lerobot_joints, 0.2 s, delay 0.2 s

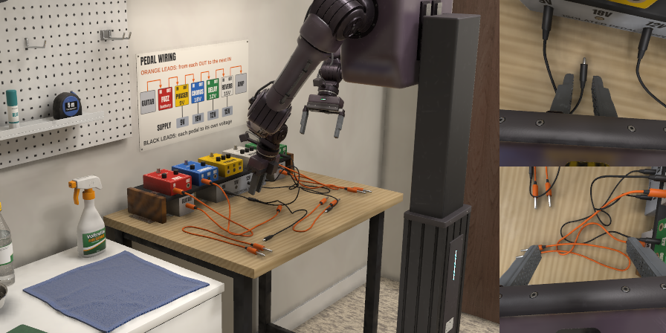R joints 37 56 -46 83 -82 2 2, 441 -272 185, -10 46 -88, 98 21 0, 110. L joints 33 9 -65 65 -35 -61 100, 496 -5 42, 31 4 -95, 10 -99 0, 23. Torso joints 914. Base. Camera -833 1639 741, 61 -74 -28, -77 -64 1
{"right_j1.pos": 37.1, "right_j2.pos": 55.8, "right_j3.pos": -46.0, "right_j4.pos": 82.9, "right_j5.pos": -81.8, "right_j6.pos": 1.8, "right_j7.pos": 2.2, "right_grip.pos": 100, "left_j1.pos": 32.8, "left_j2.pos": 9.1, "left_j3.pos": -64.8, "left_j4.pos": 65.2, "left_j5.pos": -34.7, "left_j6.pos": -60.7, "left_j7.pos": 100.1, "left_grip.pos": 21, "t1.pos": 914.2, "forward.pos": 0.0, "left.pos": 0.0, "turn_left.pos": 0.0}

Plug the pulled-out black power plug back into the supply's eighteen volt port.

{"right_j1.pos": 37.0, "right_j2.pos": 55.8, "right_j3.pos": -45.9, "right_j4.pos": 83.1, "right_j5.pos": -81.8, "right_j6.pos": 1.8, "right_j7.pos": 2.3, "right_grip.pos": 100, "left_j1.pos": 34.5, "left_j2.pos": 6.9, "left_j3.pos": -68.9, "left_j4.pos": 57.9, "left_j5.pos": -30.7, "left_j6.pos": -55.3, "left_j7.pos": 99.2, "left_grip.pos": 21, "t1.pos": 914.4, "forward.pos": -0.1, "left.pos": 0.0, "turn_left.pos": 0.0}
